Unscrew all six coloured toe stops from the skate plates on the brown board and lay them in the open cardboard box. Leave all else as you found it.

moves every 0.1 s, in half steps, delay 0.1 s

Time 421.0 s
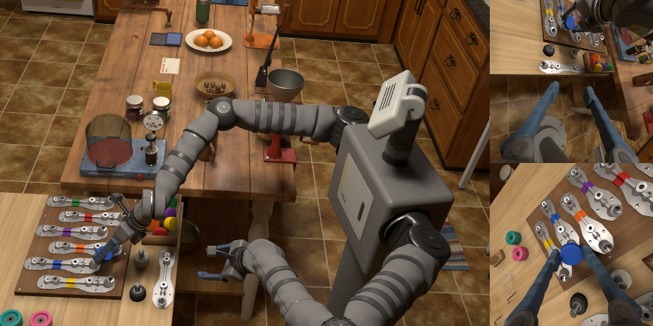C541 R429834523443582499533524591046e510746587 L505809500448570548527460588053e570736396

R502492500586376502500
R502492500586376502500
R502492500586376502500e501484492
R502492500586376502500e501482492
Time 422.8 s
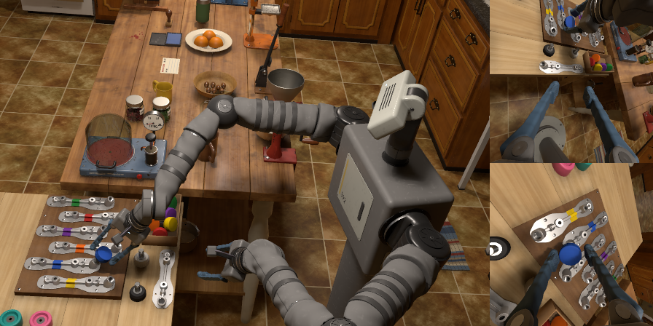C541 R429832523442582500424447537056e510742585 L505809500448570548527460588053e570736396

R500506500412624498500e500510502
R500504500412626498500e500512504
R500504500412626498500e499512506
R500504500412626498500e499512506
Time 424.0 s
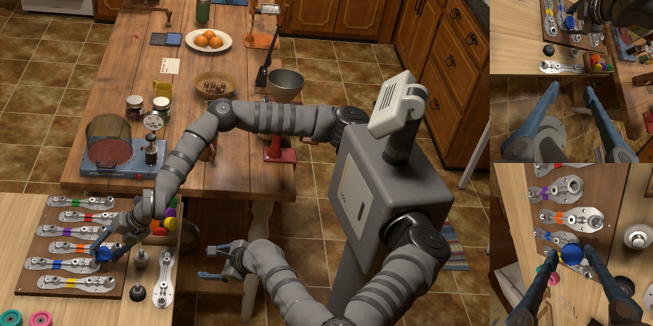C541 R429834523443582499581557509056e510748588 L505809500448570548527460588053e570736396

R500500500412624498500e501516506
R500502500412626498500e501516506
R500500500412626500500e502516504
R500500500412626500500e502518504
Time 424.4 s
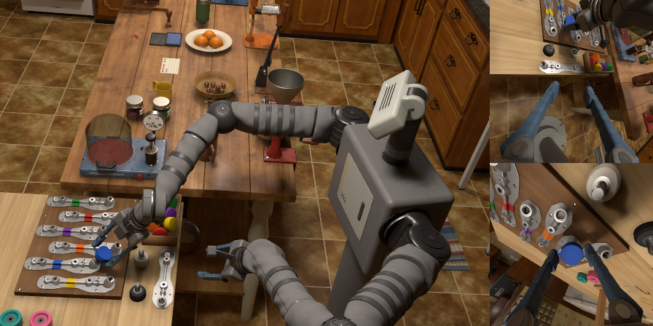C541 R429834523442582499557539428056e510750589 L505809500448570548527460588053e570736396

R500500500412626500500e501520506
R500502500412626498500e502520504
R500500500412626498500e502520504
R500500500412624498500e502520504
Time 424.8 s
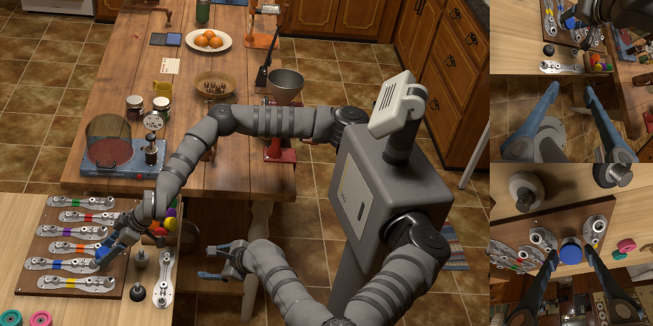C541 R429834523442581500490492401056e510754590 L505809500448570548527460588053e570736396

R500500502412624500500e501520506
R500500502418618501500e502518504
R500502500440586499500
R500500500468546499500
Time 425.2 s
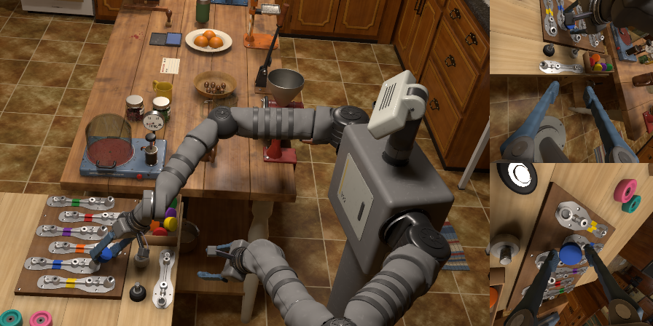C541 R429834523442582500431451447056e510757591 L505809500448570548527460588053e570736396

hold
hold
hold
hold
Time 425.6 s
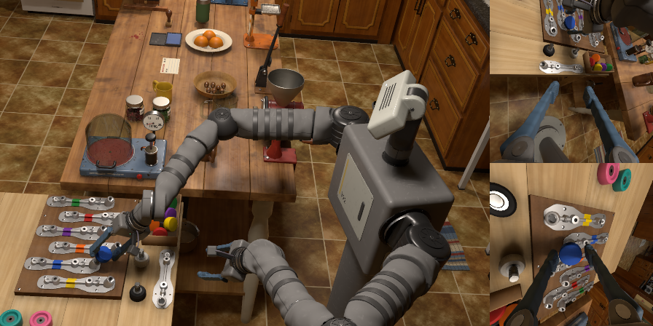C541 R429834523443582500422445470056e510758591 L505809500448570548527460588053e570736396

R500500500502498500480
R500500500504494500500
R500500498510486501500
R500500500520472500500
R500500500540442500500
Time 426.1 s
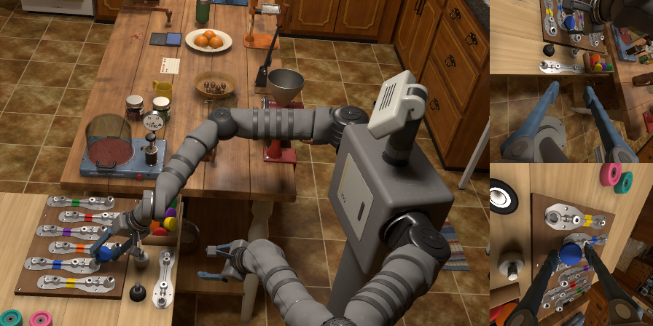C541 R429834523442582500424446464049e510758591 L505809500448570548527460588053e570736396

R498498498562410501500
R498498498578388501500e498478496
R498498498584380501500e499476494
R498498500586378502500e498476496
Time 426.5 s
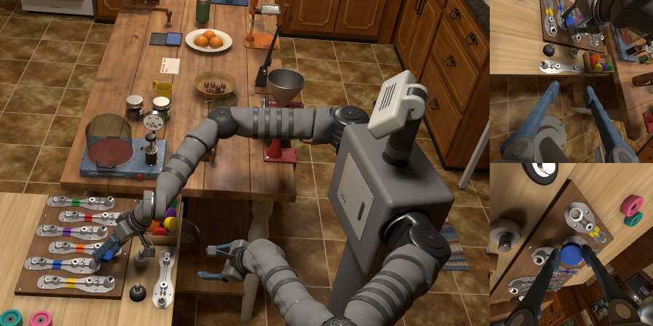C541 R429834523442582500455468416046e510756591 L505809500448570548527460588053e570736396

R498498500586378502500e498478496
R500498500586376502500e498480496
R500498500586376502500e498480496
R500498500586376502500e498480496
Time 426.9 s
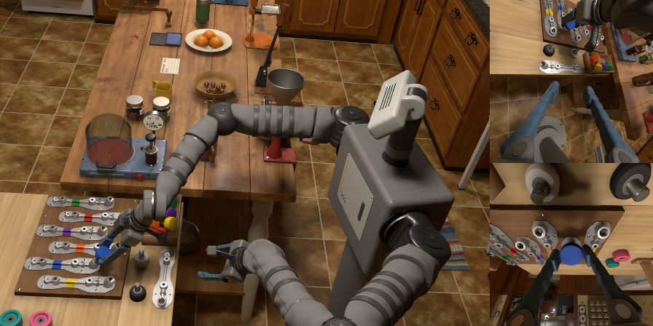C541 R429834523442582499524516404046e510752590 L505809500448570548527460588053e570736396

R500496500586376502500
R500496500586376502500
R500496500586376502500
R500496500586378502500e501482494
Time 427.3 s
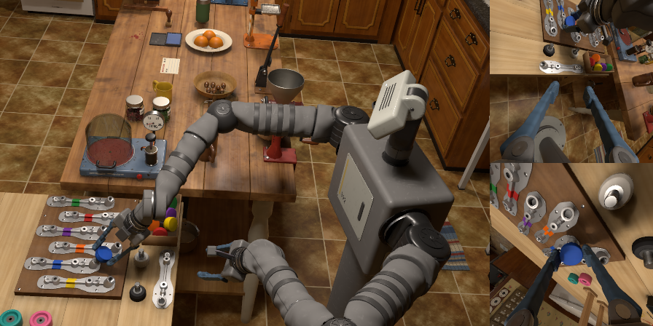C541 R429834523442582499576553462046e510750589 L505809500448570548527460588053e570736396

R500496500586378502500e501480492
R500494500586376502500e501480492
R500494500586376502500e501482492
R500494500586376502500e501484494
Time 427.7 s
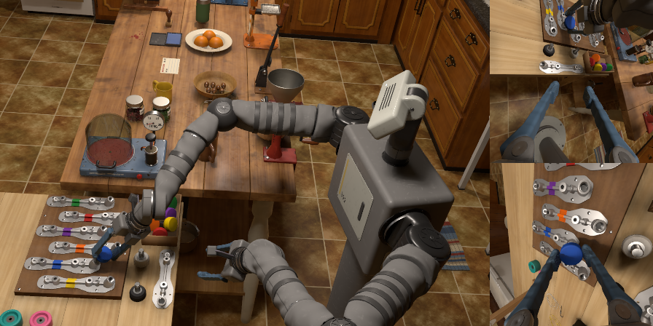C541 R430834523443582498572551547046e510747588 L505809500448570548527460588053e570736396

R500494500586376502500e501484494
R502492500586376502500e501484494
R502492500586376502500e501484494
R502492500586376502500e501486494
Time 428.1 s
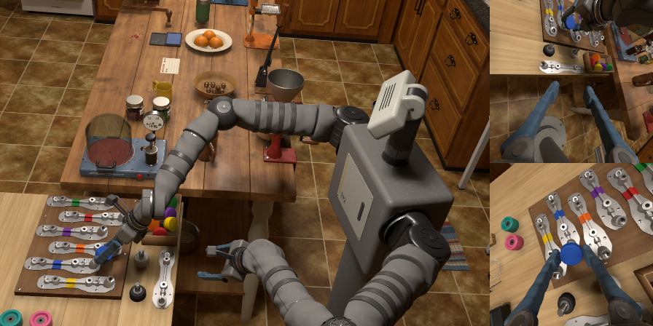C541 R430834523444583499516512598046e510745586 L505809500448570548527460588053e570736396

R502492500586376502500e501486494
R502490500586376502500e500486496
R502490500586376502500e500486496
R502490498584376501500e500486496
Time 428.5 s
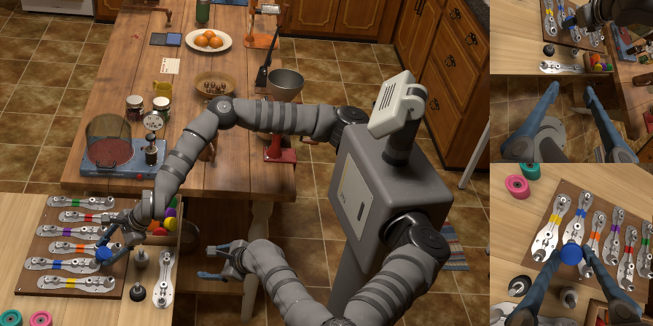C541 R430834523444583500448464578046e510743585 L505809500448570548527460588053e570736396

R502492498580384501500e500486496
R502492498556416501500
R502492498530454501500
hold
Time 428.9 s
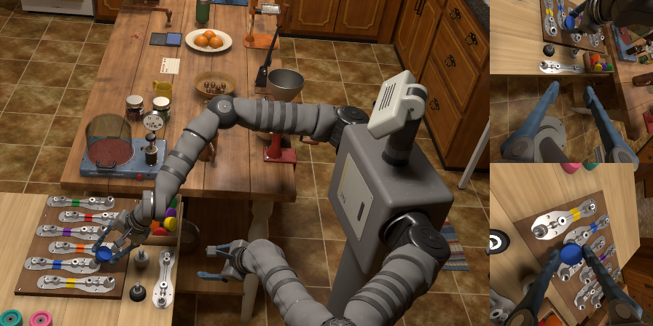C541 R430834523443582501419444516046e510742584 L505809500448570548527460588053e570736396

hold
hold
hold
R502492498498502500510
R502492498492512501500
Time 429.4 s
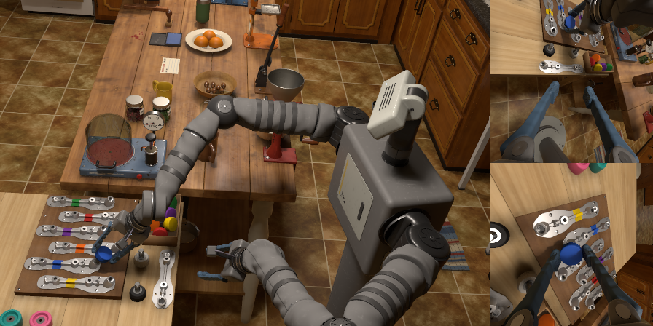C541 R430834523443582500418443511046e510742584 L505809500448570548527460588053e570736396

R502492498468546501500
R502492498442582499500
R504506502422610497500e499508506
R500508504414622498500e499510506
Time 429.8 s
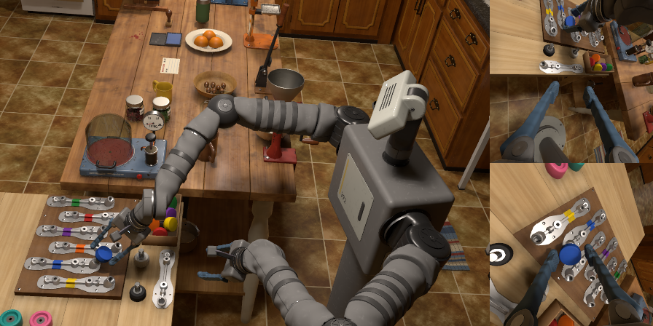C541 R430832523443582500427449546056e510742584 L505809500448570548527460588053e570736396

R500506502412624498500e499508506
R500504500412626498500
R500504500412626498500
R500502500412626498500
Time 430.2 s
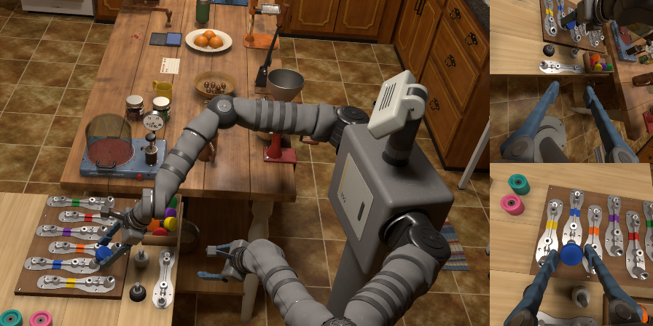C541 R430833523444583499483489598056e510743586 L505809500448570548527460588053e570736396

R500502500414626498500
R500502500414626498500e499510506
R498502500414626500500e500508504
R498502502412626500500e499508506
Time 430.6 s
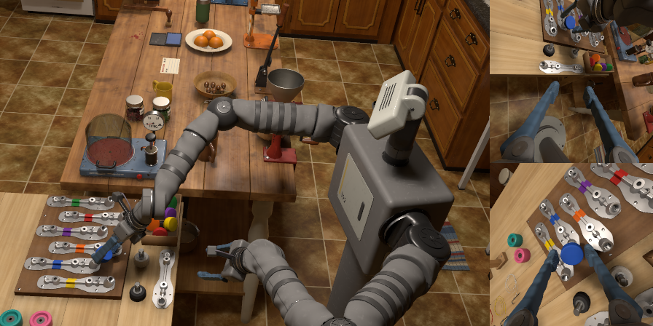C541 R430833523443582499552537577056e510746587 L505809500448570548527460588053e570736396

R498502502412626500500
R500500500412624498500
R500500498412624498500
R500500500412624498500e499514506
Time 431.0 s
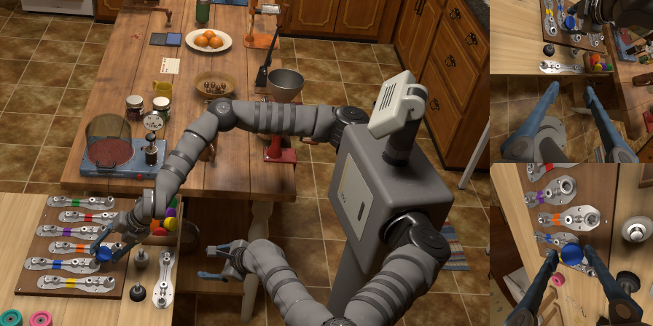C541 R429833523443582498582557498056e510748588 L505809500448570548527460588053e570736396

R500500500412626498500e500512504
R500500500412626498500
R500500500412626498500
R500500500412626500500
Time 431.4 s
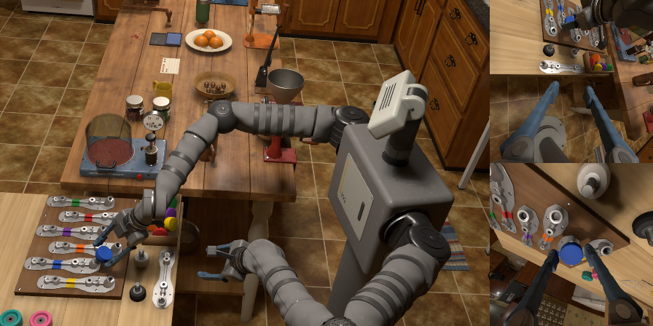C541 R429833523442582499550534421056e510750589 L505809500448570548527460588053e570736396

R500500500412626500500e502518504
R500500500412626500500e502516502
R500500500412626498500e502514502
R500500500412626498500e502518502
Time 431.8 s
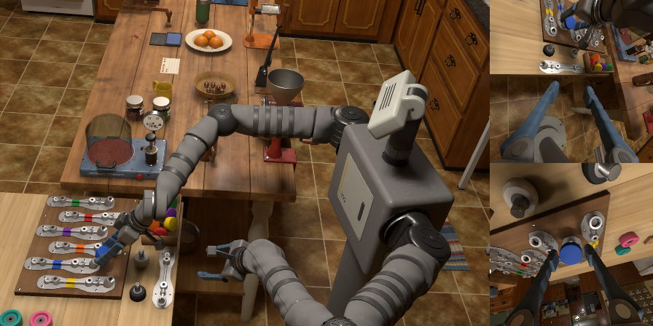C541 R429833523442581500481486403056e510753590 L505809500448570548527460588053e570736396

R500502502412624498500e502520504
R500500500418618499500e502520504
R500500502442584499500e502514502
R500500500468546501500
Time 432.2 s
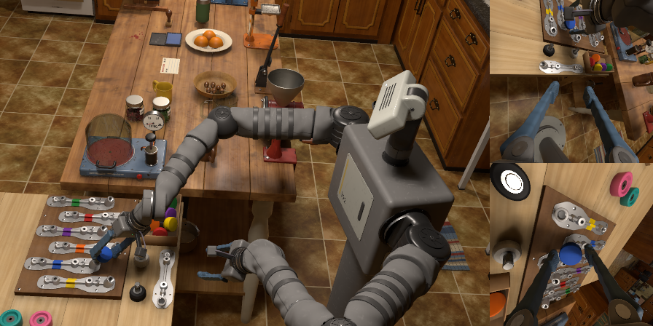C541 R429833523443582500427449455056e510757591 L505809500448570548527460588053e570736396

hold
hold
R500500500500500500500
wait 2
R500500498502498500481
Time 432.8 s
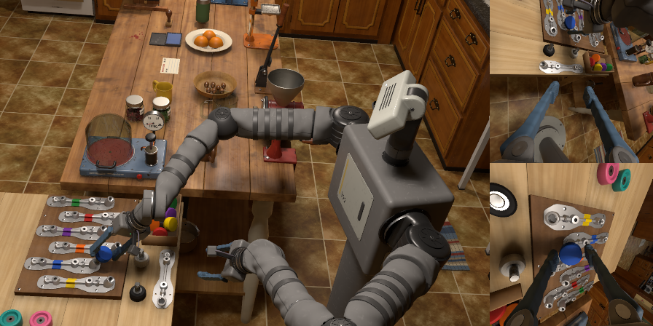C541 R429833523442582500422445470056e510758591 L505809500448570548527460588053e570736396

R500500498504494500500
R500500500510486501500
R500500500520472500500
R500500500540442500500
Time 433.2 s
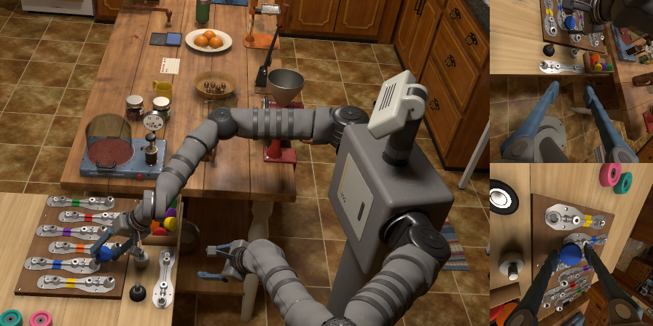C541 R430834523442582500424446464048e510758591 L505809500448570548527460588053e570736396

R498498500562410501500
R498498500578388501500e498478496
R498498500584380501500e499474494
R498498500586378502500e499474494
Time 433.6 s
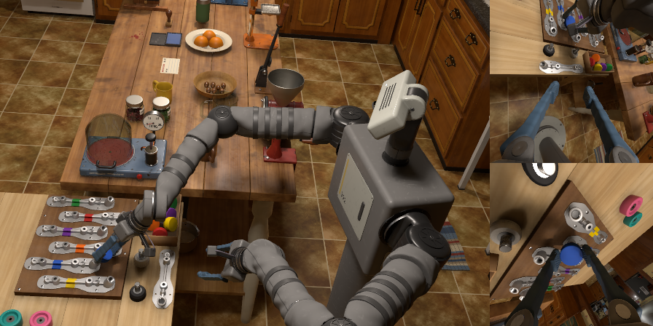C541 R430834523442582500455468416046e510756591 L505809500448570548527460588053e570736396

R498498500586376502500e499478494
R498498500588376502500
R498498500588376502500
R498496500586376502500
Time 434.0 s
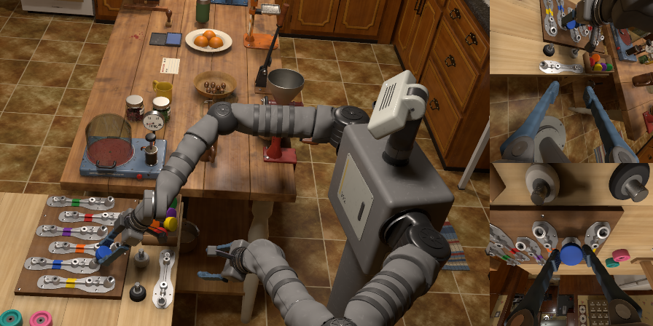C541 R430834523442582499524516404046e510752590 L505809500448570548527460588053e570736396

R498496500586376502500e499480494
R500496500586376502500e499478494
R500496500586376502500e499478492
R500496500586376502500e501482494
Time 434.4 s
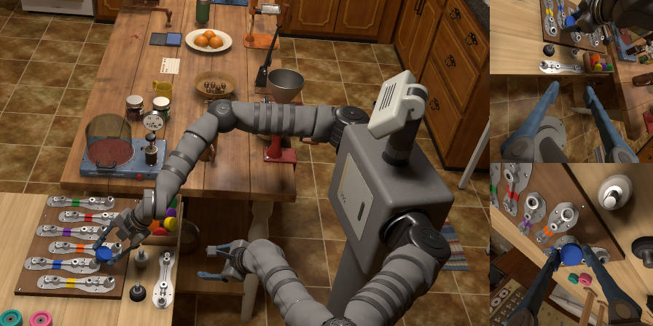C541 R430833523443582499576552461046e510749589 L505809500448570548527460588053e570736396

R500496500586376502500e501484494
R500494500586376502500e501484494
R500494500586376502500e501484494
R502494500586376502500e501484494
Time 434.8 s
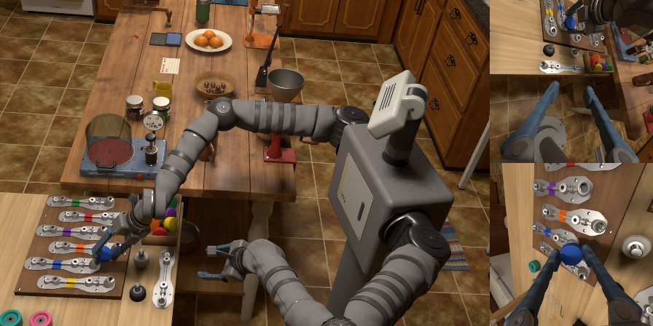C541 R430833523443582499572551547046e510747588 L505809500448570548527460588053e570736396

R502494500586376502500e501484494
R502494500586376502500e501484494
R502492500586376502500e501484494
R502492500586376502500e501486494
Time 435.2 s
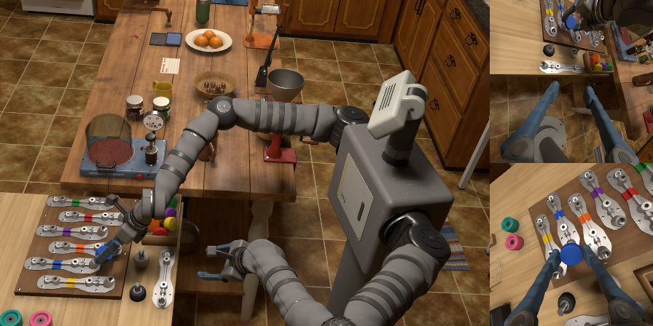C541 R430833523444583499516512598046e510745586 L505809500448570548527460588053e570736396

R502492500586376502500e500486496
R502492500586376502500e500486496
R502492500584376501500e500486496
R502492500584376501500e500486498
